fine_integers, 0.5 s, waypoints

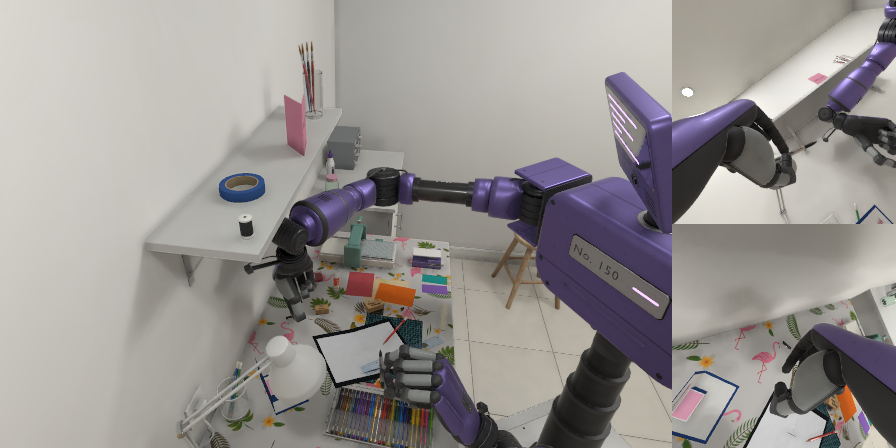R 823 -476 139, -11 40 -91, -2 -92 -40, 11, tips 30 56 196, 30 109 199, 11 76 129, -17 70 116, -37 68 104. L 714 -84 282, 78 -61 -10, 2 18 -98, 0, tips 30 -67 196, 32 -92 197, 12 -79 109, -18 -75 98, -39 -74 89. Camera 1043 527 1149, -28 -79 -54, -94 34 -1
82276,-47643,13857,-27297,-54,1545,1072,2958,5585,19590,2972,10937,19854,1120,7615,12926,-1711,7048,11606,-3688,6845,10413,71365,-8377,28224,-7098,17916,-15079,0,2972,-6670,19580,3231,-9237,19749,1173,-7896,10930,-1774,-7544,9788,-3857,-7367,8876

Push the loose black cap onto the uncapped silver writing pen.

80445,-60257,9399,-31100,726,231,1057,2959,5536,19592,2944,10889,19813,1095,7661,12926,-1719,7031,11548,-3650,6842,10430,71362,-8389,28262,-7093,17921,-15078,0,3073,-7310,19277,3327,-8672,19447,1174,-7859,10954,-1819,-7605,9753,-3738,-7273,8946
